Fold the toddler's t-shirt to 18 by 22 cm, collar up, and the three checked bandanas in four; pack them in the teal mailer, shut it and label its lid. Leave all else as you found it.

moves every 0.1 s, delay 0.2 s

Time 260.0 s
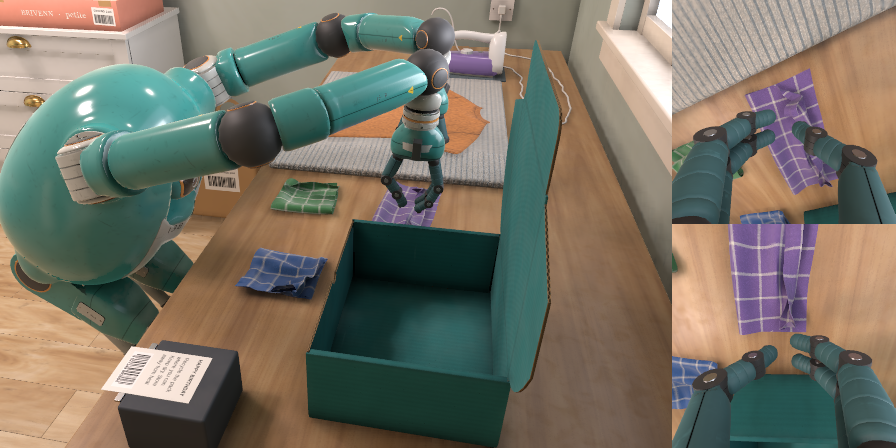C532 R532630480497600501598503482014t500484644i512515646m488515646e468585446 L543631531497600502574503432018t500518645i512483646m488483646e499585588

R502508502499502498500 L500507497499519499500
R503508502499502498500 L499507498499519499500
R502508502 L499508499499518498500
R502509502500501498500 L499508499499518498500
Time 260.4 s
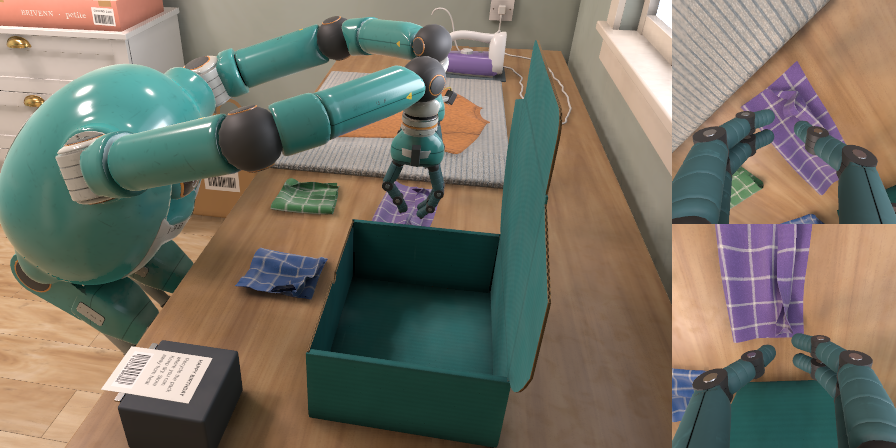C532 R534633481500600500598500479016t500483645i512516647m488516647e469586446 L542634529498600501552502414019t500519646i512483646m488483646e499587589

R502509503 L500508498499518499500
R502508502 L500508498500518500500e501501498
R503508502 L499509498500519500500
R502509501 L499509498500519500500
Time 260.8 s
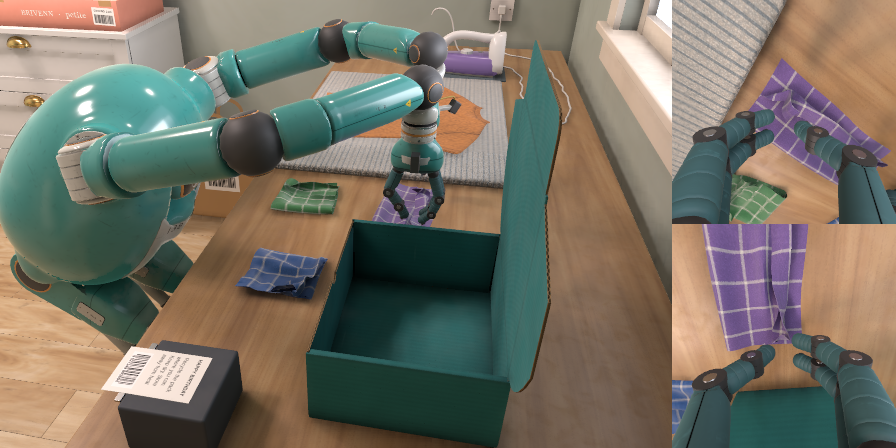C532 R534637482502600500598498478017t500482645i512516647m488517647e469588445 L542638529500600501526501404019t500519646i512482646m488483646e500589590

R502510502 L500510498500519500500
R502509502 L500510498501518500500
R502509501 L500510498501517500500
R501508501 L500509498500515500500
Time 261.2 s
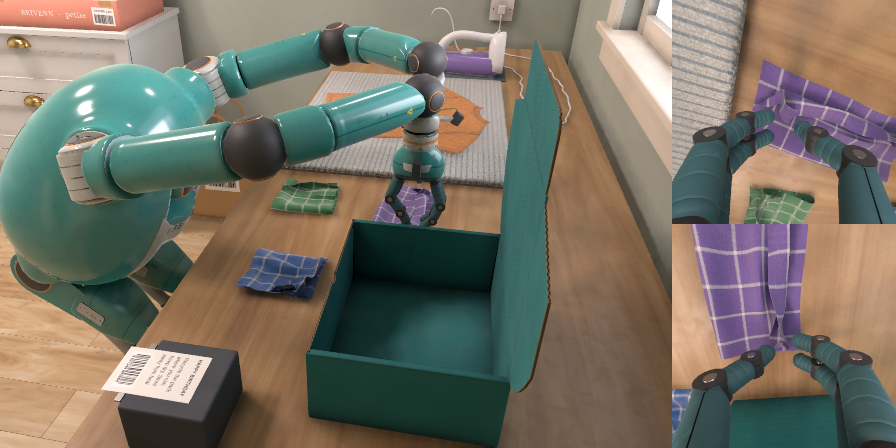C532 R536641483502600500598498478017t500482645i512516647m488517647e470590446 L542642528500600501498501400019t500519646i512482646m488483646e500591589

R501506501 L500507499500512500500
R501504501 L499505500500509500500
R500503500
L500500500500501500500
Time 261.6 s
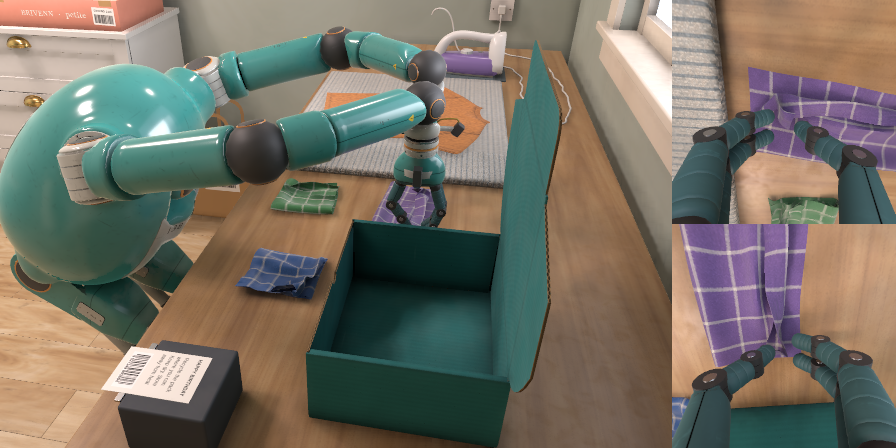C532 R536644483502600500598498478017t500482645i512516647m488517647e470591446 L542645527500600502479502402019t500519646i512482646m488483646e501593589

R500500500
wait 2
R500501500 L500502499
R500504500 L500504499
R499507500 L500506500
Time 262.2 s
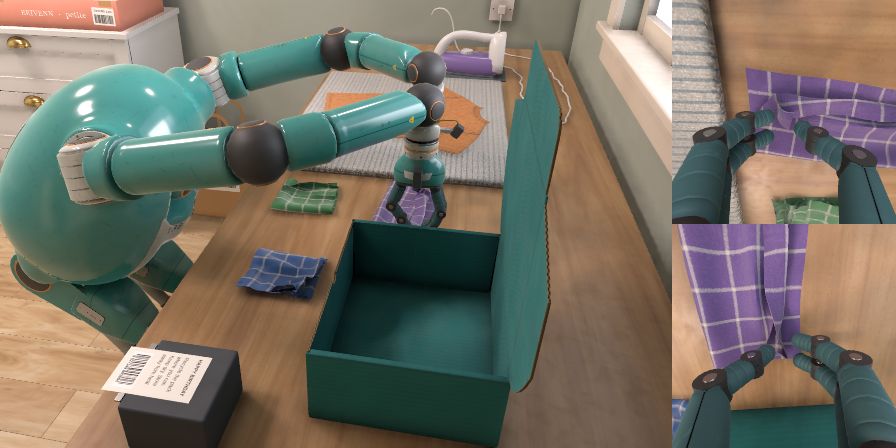C532 R536644483502600500598498478017t500482645i512516647m488517647e470592446 L542646527500600502478502402019t500519646i512482646m488483646e501593589

R499508499 L500507501
R500508499e500501499 L500507501
R500509500 L500507500
R499507500 L500506500
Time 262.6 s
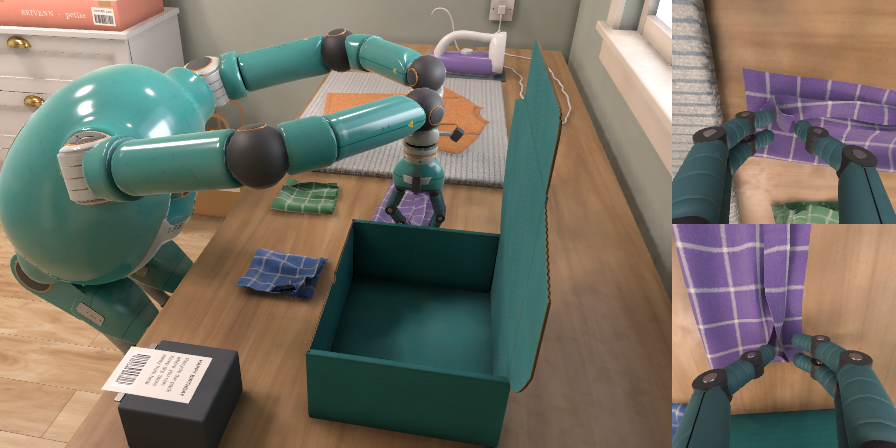C532 R536647483502600500598498478017t500482645i512516647m488517647e470593445 L542648527500600502478502402019t500519646i512482646m488482646e501594589

R499505500 L500504500
L500502500
hold
hold
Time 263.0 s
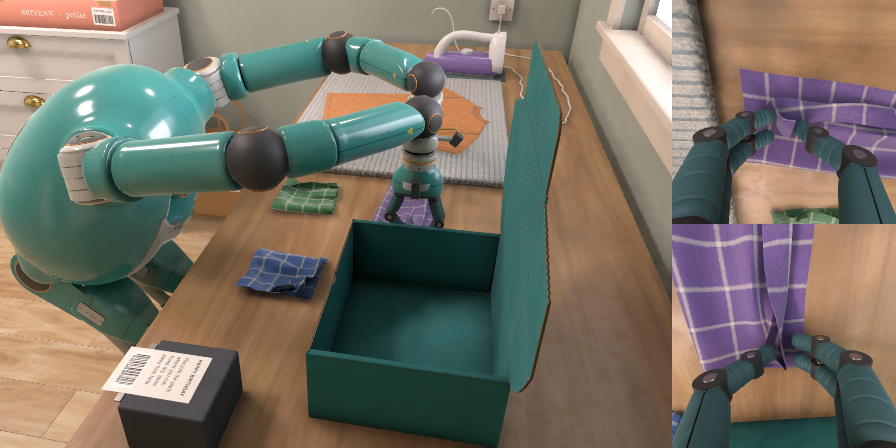C532 R536650483502600500598498478017t500482645i512516647m488517647e470594445 L542650527500600502478502402019t500519646i512482646m488483646e502595590

Rt500504500i500496500m500495500 Lt500496500i500504500m500503500
R499500500t500505500i500495500 L501500501t500495500m500504500
Ri500495500m500494500 L501500502t500495500i500505500
R499500500t500505500i500495500m500494500 L501500503t500495500i500505500m500504500
R498500500t500505500i500495500m500494500 L500500502t500495500i500505500m500504500
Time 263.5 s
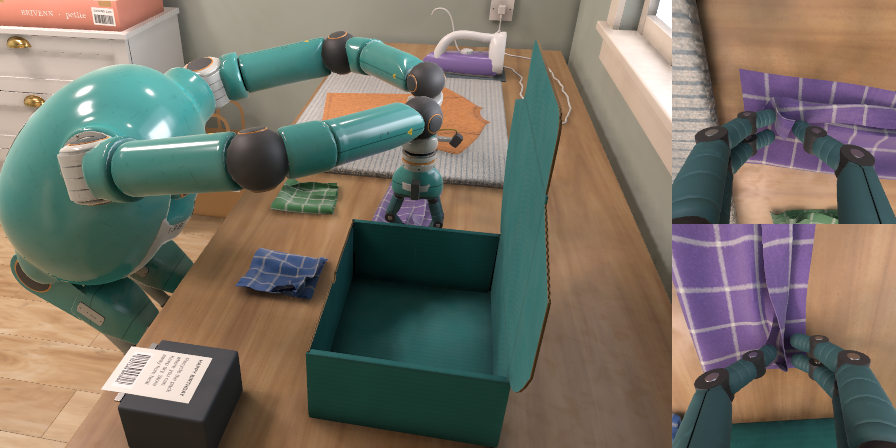C532 R535650483502600500598498478010t500486645i512513647m488513647e470593444 L542650528500600502478502402013t500515646i512485646m488485646e502595590

Rt500505500i500495500m500494500 L500500502t500495500i500505500m500504500
R499500501t500505500i500494500m500494500 L500500502t500495500i500505500m500504500
R499500501t500505500i500494500m500494500 L500500502t500495500i500505500m500504500
Rt500505500i500494500m500494500 Lt500495500i500505500m500504500
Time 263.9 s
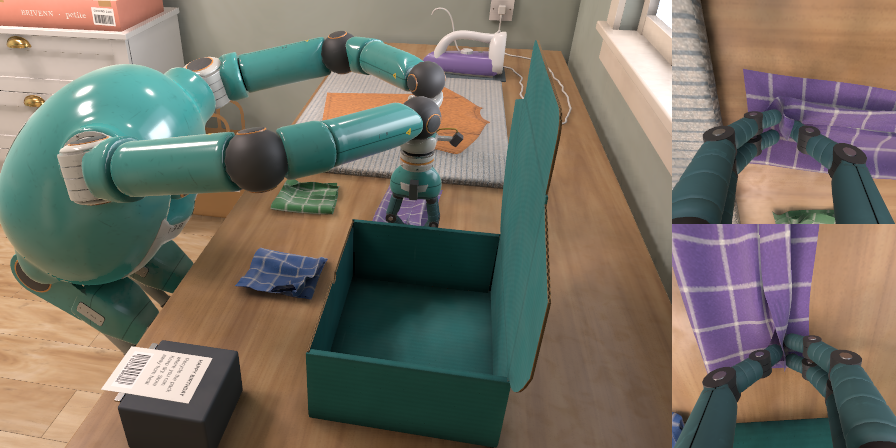C532 R535650483502600500598498478000t500491645i512507647m488506647e470593444 L542650529500600502478502402002t500510646i512491647m488489646e501595591

Rt500506499i500494499m500495499 Lt500494500i500506500m500504501
Rt500513493i500488494m500488494 Lt500494499i500506499m500504500
Rt500525485i500479488m500478488 Lt500495499i500507499m500505500
Rt500533478i500472484m500472483 Lt500497498i500504498m500506499
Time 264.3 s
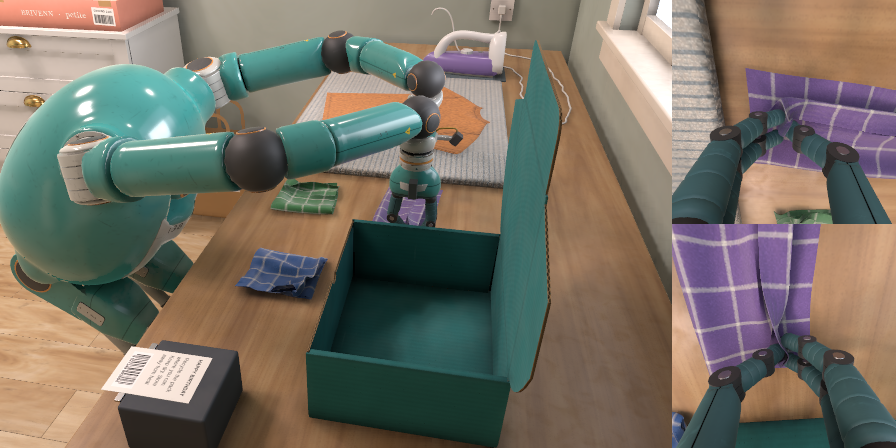C532 R535650483502600500598498478000t500492647i512505648m488505649e470593444 L542650529500600502478502402000t500506647i512493648m488493647e501595591

Ri500473484 Lt500485493i500513494m500509496
Rt500531479 Lt500474484i500522488m500516490
Lt500467477i500529483m500521486
Lm500520488
